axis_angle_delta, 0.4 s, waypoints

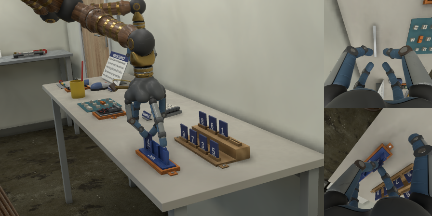R 571 -283 83, 0 0 -100, 97 23 0, 4, tips 0 -12 178, 115 0 177, 0 12 178, -115 0 177. L 677 532 163, 0 0 -100, -56 -83 0, 48, tips 0 34 179, 33 0 179, 0 -34 179, -33 0 179. Camera 398 -1579 514, 16 95 -26, 98 -19 -7

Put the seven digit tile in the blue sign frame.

right position: 3.4 0.4 2.6; rotation: -0.42 -0.38 0.82 0.5; gripper: 2.4; thumb: 0.0 -1.0 0.1; index: 2.1 0.0 -1.1; middle: 0.0 1.0 0.1; ring: -2.1 0.0 -1.1
left position: 0.0 0.1 0.0; rotation: -0.56 -0.75 0.35 0.4; gripper: 4.8; thumb: 0.0 0.0 0.0; index: 0.0 0.0 0.0; middle: 0.0 0.0 0.0; ring: 0.0 0.0 0.0
